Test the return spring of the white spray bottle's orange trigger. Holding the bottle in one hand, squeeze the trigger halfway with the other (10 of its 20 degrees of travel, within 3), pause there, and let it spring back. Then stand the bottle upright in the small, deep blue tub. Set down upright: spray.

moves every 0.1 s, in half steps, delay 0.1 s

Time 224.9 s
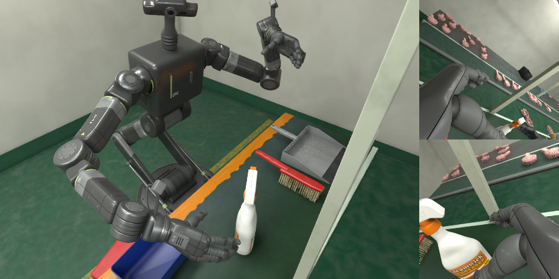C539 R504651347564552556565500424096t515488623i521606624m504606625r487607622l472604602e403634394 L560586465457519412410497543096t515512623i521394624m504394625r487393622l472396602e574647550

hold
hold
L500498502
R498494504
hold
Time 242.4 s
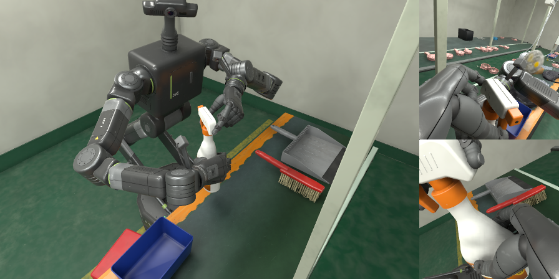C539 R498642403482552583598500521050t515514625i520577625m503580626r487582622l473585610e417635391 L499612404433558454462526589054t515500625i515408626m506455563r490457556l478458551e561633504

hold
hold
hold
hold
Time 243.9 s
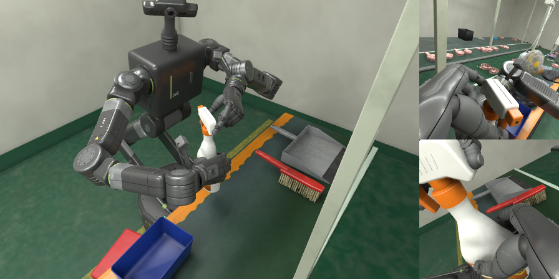C539 R498642403482552583598500521050t514514625i520577625m503580626r487582622l473584610e417635391 L499612404433558454462526589053t515500626i515408626m506455563r490457556l478458551e561633504

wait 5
Lt501487501i501514501
Lt500496500i500504500
Lt500501500i500499500
hold
Lt498499501i500500501
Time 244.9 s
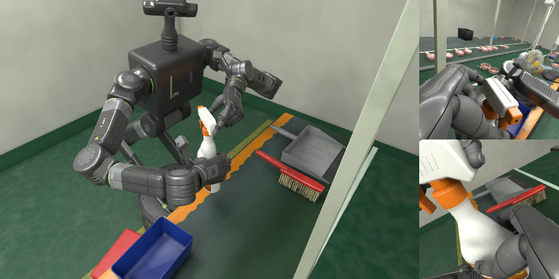C539 R498642403482552583598500521050t514514625i520577625m503580626r487582622l473584610e417635391 L499612404433558454462526589058t517503625i515405625m506455563r490457556l478458551e560633504

Lt499500501i500500501
L500498504t499505499i500494499m500501502r500501502l500501501
Lt499506498i501491498m500501506r500502504l500501503
Lt499507498i501490497m500502507l500501504
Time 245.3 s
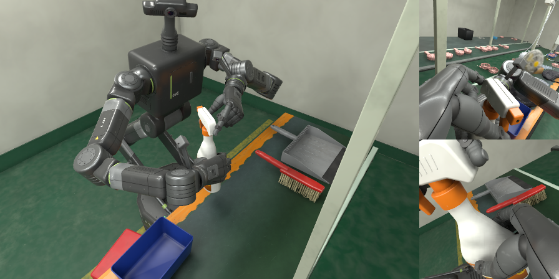C539 R498642403482552583598500522050t513514624i520577625m503580626r487582622l473584610e417635391 L499612404433558454462526589063t516506625i515402626m506455563r490457556l478458551e561632504

Li501495498m500501507r500501506l501502506
Lt500502500i500499500m500500506r500501505
Rt506544485m501485496l500499500 Lr500500504l500500503
Lr500500502l500500502
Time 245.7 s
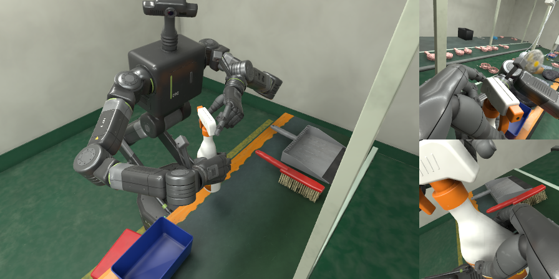C539 R498642403482552583598500522050t513514625i520577625m503580626r487582622l473584610e417635391 L499612404433558454462526589073t515513623i516393623m506457572r490459563l478460557e561633504

Lm500500501r500500502
Li500501500
hold
Lr500500501l501501501
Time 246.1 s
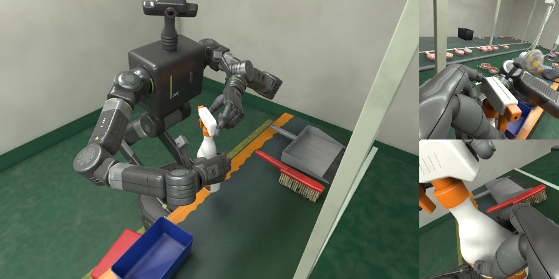C539 R498642403482552583598500522050t514514625i520577625m503580626r487582622l473583610e417635391 L499612404433558454462526589071t515512623i515395624m506457574r490460565l478460559e561633504

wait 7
L500496504
hold
L506492508
L528474524
L551452539
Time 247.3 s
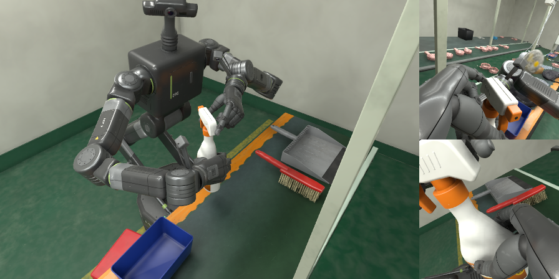C539 R498642403482552583598500522050t514514625i520577625m503580626r487582622l473583610e417635391 L500611405433558454462526589071t515512623i515395623m506457574r490460566l479461560e561632504

L567438549
L569436551
L567440549
R496494500500502500500 L561444545
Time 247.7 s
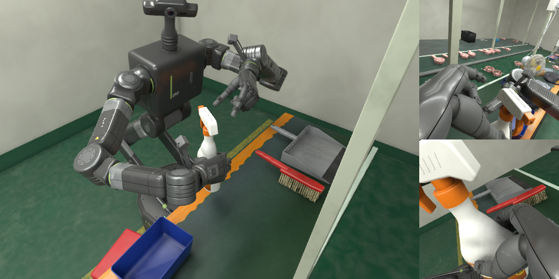C539 R499642403482552583598500522050t515514625i520577625m503580626r487582622l473583610e417635391 L512601413433558454462526589071t515512623i515395623m506457574r490460566l479461560e567627511

R490494492500508500500 L549456537
R482492480500516500500 L536468529
R473490466498528500500 L518480516
R465490457498536500500
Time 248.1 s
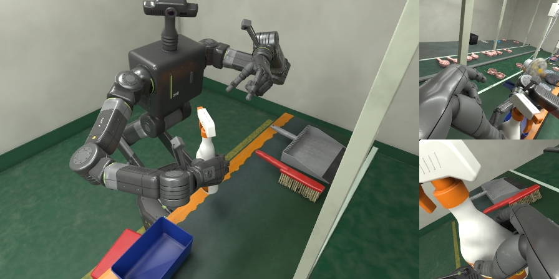C539 R497642400487552584599500515050t515514625i520577625m503580626r487582622l473583610e414635392 L521593419433558454462526589071t515512623i515395623m506457574r490460566l479461560e571623517

R459492449498540500500
R457492449500542500500e422472517
R459492447500542500500e424468521
R457490449498544500500
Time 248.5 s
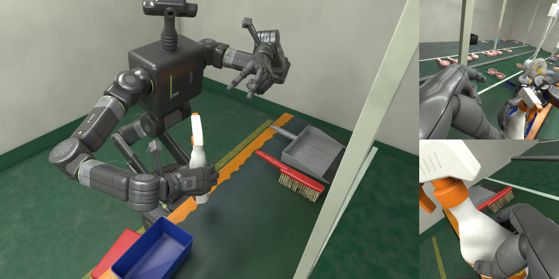C539 R490641390510553584599500489050t515514625i520577625m503580626r487582622l473583610e401632394 L521593419433558454462526589071t515512623i515395623m506457574r490460566l479461560e571623518

R459490449498542500500
R457490449498542500500
R457490449500542500500
R457490451498542500500
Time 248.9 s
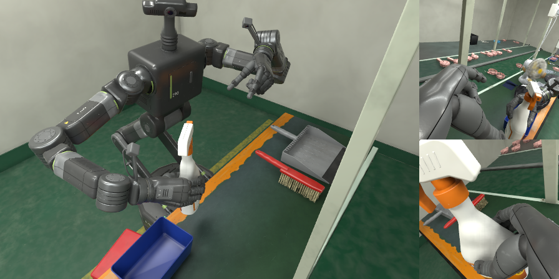C539 R483641380532553578592500462050t515514625i520577625m503580626r487582622l473583610e386625399 L521593419433558454462526589071t515512623i515395623m506457574r490460566l479461560e571623518

R459490451498544500500
R459490451498542500500
R459492451500544500500
R459492451500542500500 L500498504
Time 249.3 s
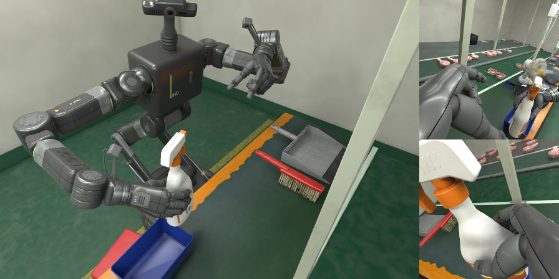C539 R476640370553554566578499438050t515514625i520577625m503580626r487582622l473583610e376616406 L521593419433558454462526589071t515512623i515395623m506457574r490460566l479461560e571623518

R459492451498542502500
R459490451498542502500
R461490455498542500500e474472530
R463490459498540500500e478482526 Le496506492
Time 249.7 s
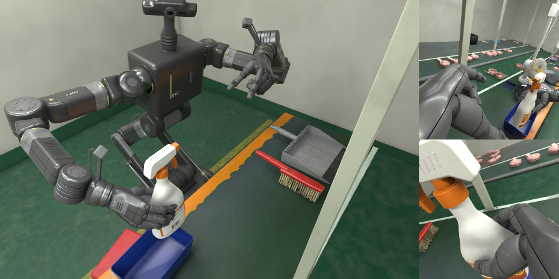C539 R469640359568554549558500419050t515514625i520577625m503580626r487582622l473583610e370607412 L521593419433558454462526589071t515512623i515395623m506457574r490460566l479461560e571623518

R470490468498532500500e484488520
R478490476500522500500e490494512
R488492488500512500500
hold
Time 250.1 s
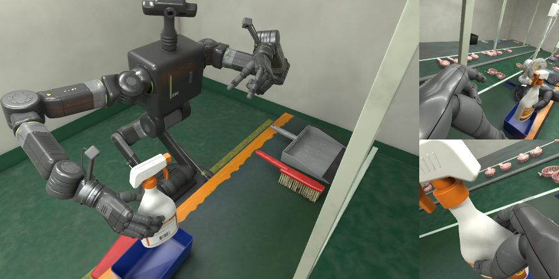C539 R465639352577554534541499409050t515514625i520577625m503580626r487582622l473583610e366604416 L521593419433558454462526589071t515512623i515395623m506457574r490460566l479461560e571624517

hold
hold
hold
hold
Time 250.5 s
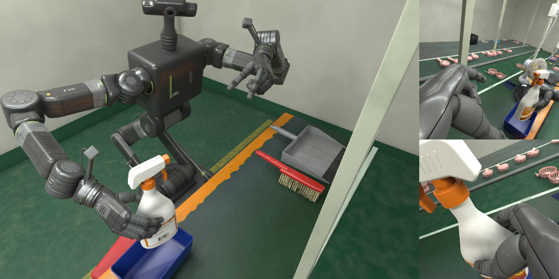C539 R464639352577554533540499408050t515514625i520577625m503580626r487582622l473583610e366604416 L521593419433558454462526589071t515512623i515395623m506457574r490460566l479461560e571624518

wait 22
Rt503544485i500476495
hold
hold
hold
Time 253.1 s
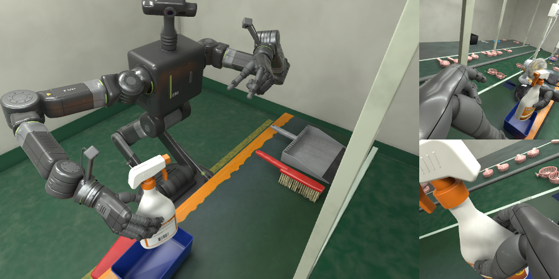C539 R464639352577554533540499408050t514514624i521577626m503580626r487582622l473583610e366604416 L521593419433558454462526589071t515512623i515395623m506457574r490460566l479461560e571624518

hold
hold
hold
hold
hold
hold
hold
hold
hold
hold
hold
hold
hold
Rt505544485
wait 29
Rt506544485
hold
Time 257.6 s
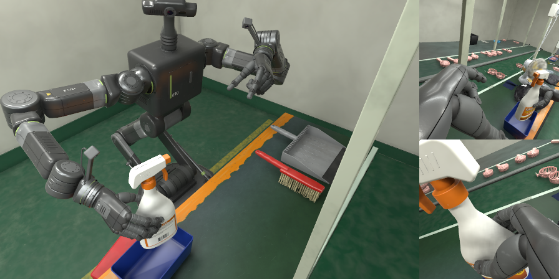C539 R464639352577554533540499408050t514514624i521577626m503580626r487582622l473583610e366604416 L521593419433558454462526589071t515512623i515395623m506457574r490460566l479461560e571624518

hold
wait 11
Rt503544485
hold
hold
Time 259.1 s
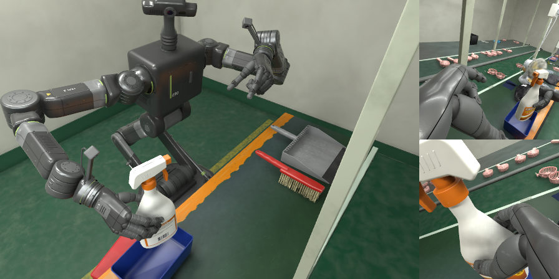C539 R464639352577554533540499408050t515514625i521577626m503580626r487582622l473583610e366604416 L521593419433558454462526589071t515512623i515395623m506457574r490460566l479461560e571624518

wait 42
Rt502544485
hold
hold
hold
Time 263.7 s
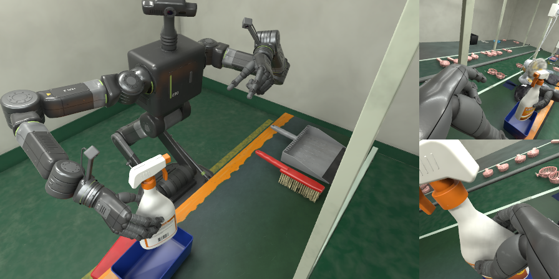C539 R464639352577554533540499408050t513514624i521577626m503580626r487582622l473583610e366604416 L521593419433558454462526589071t515512623i515395623m506457574r490460566l479461560e571624518

hold
hold
hold
hold
Rt505544485l500499500
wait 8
Rt506544485l499499500
hold
hold
hold
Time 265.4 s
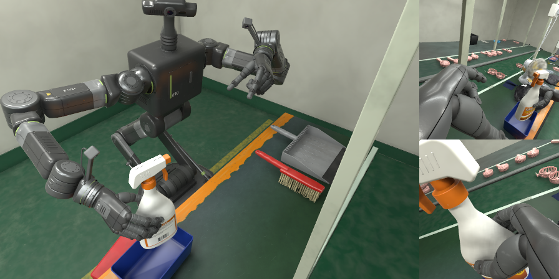C539 R464639352577554533540499408050t514514624i521577626m503580626r487582622l472582610e366604416 L521593419433558454462526589071t515512623i515395623m506457574r490460566l479461560e571624518

R494506496498502500500l501499500
R490524490e502522494
R490550488e502534492
R494568492500502498500e506544486
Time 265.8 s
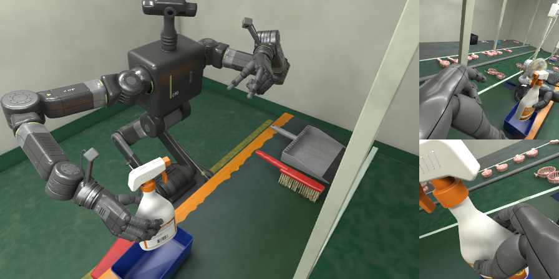C539 R463642351577555533540499408050t515514624i521577626m503580626r487582622l472582609e366605416 L521593419433558454462526589071t515512623i515395623m506457574r490460566l479461560e571624518

R498584498e508540486
R498586502e510538484
R500570504e510530486
R500546504e506524490
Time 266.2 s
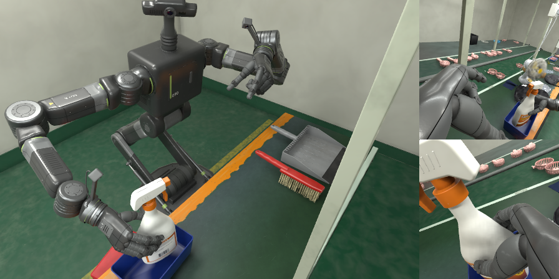C539 R463657349578554532539499408050t515514624i521577626m503580626r487582622l472581609e367612414 L521593419433558454462526589071t515512623i515395623m506457574r490460566l479461560e571624517

R500524504e506516492
R498512504e502514494
hold
Rm501485496l499499500
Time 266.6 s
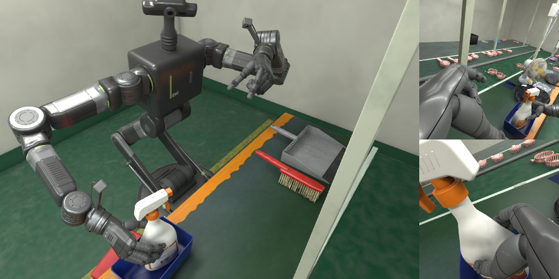C539 R463665350578554532539499408050t515514624i521577626m503580626r487582622l472581609e368616413 L521593419433558454462526589071t515512623i515395623m506457574r490460566l479461560e571624518

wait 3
R498494502
R498492502
hold
Rl500498500
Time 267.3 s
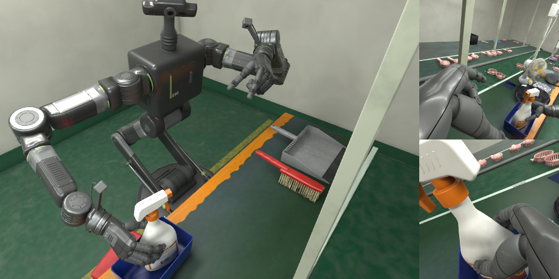C539 R463665350578554532539499408050t515514624i521577626m503580626r487582622l472581609e368616413 L521593419433558454462526589071t515512623i515395623m506457574r490460566l479461560e571624517

hold
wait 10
Rt503543486i500477494l501498500
R500496504t501522496i500489498m501493498r501497500l500499500
Rt500499500i500500501m500500501r500501500l500501500
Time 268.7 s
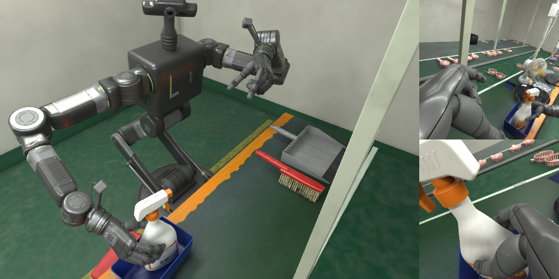C539 R463665350578554532539499408050t515513624i521577626m503580626r487581622l472580609e367616413 L521593419433558454462526589071t515512623i515395623m506457574r490460566l479461560e571624517

Ri500501500m500501500
Rt501499500i500502500m500502500r500502500l500502500
R498498502t501499500i500502500m500502500r500502500l500503500
Rt501498500i500504500m500503500r500504500l500504500
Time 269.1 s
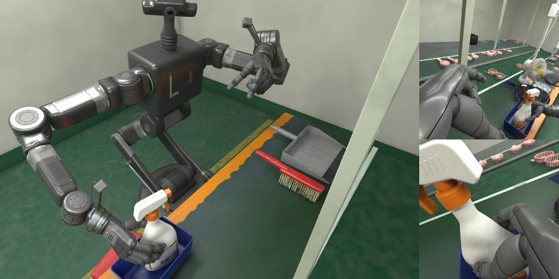C539 R463665350578554532539498408055t515510624i521579626m503582626r487583622l472582609e367616413 L521593419433558454462526589071t515512623i515395623m506457574r490460566l479461560e571624517

Rt500493500i500508500m500508500r500509500l501506500
Rt500490499i500512499m500513499r500513500l501508499
Rt500487499i500515499m501516499r500513500l501510497
Rt500491500r500510500l500510496
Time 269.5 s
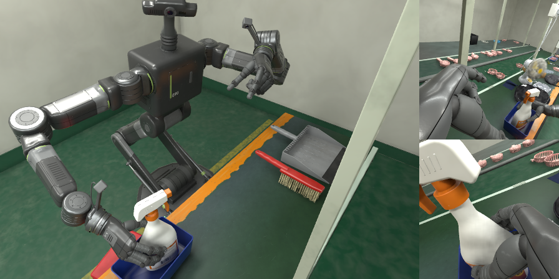C539 R463665350578554532539499408073t515503624i521589626m503592626r487594622l472591609e368616413 L521593419433558454462526589071t515512623i515395623m506457574r490460566l479461560e571624517

Rm501504500r500505500l500506497
Rm500499500r500501500
Rr500497500
Rl499502499
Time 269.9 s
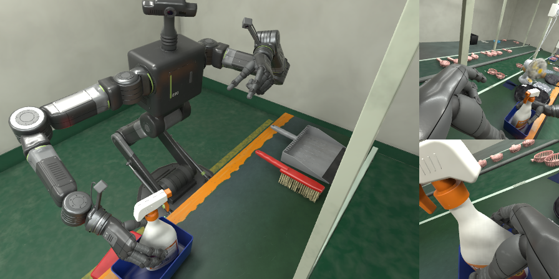C539 R463665350578554532539499408088t515496624i521598625m504598625r487600622l473595607e368616413 L521593419433558454462526589071t515512623i515395623m506457574r490460566l479461560e571624517

Rm500499500
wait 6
R498494502
R490486500
R480474496
R466458489
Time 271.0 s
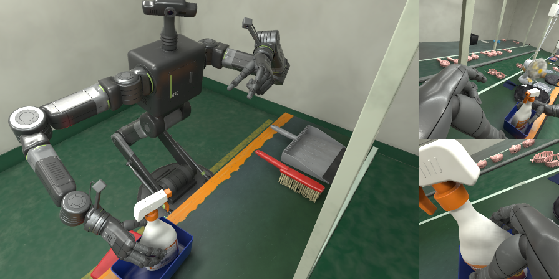C539 R462664349578554532539498408087t515496624i521598625m504598625r487598622l473595607e367616413 L521593419433558454462526589071t515512623i515395623m506457574r490460566l479461560e571624517

R454442483
R440430477
R430424473
R424420471
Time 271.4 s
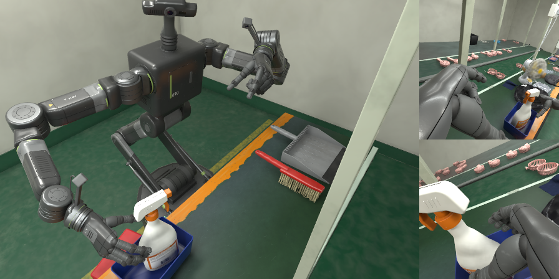C539 R453654346578554532539499408087t515496624i521598625m504598625r487598622l473595607e364615416 L521593419433558454462526589071t515512623i515395623m506457574r490460566l479461560e571624517

R426424473
R438434477
R454450483
R474472492
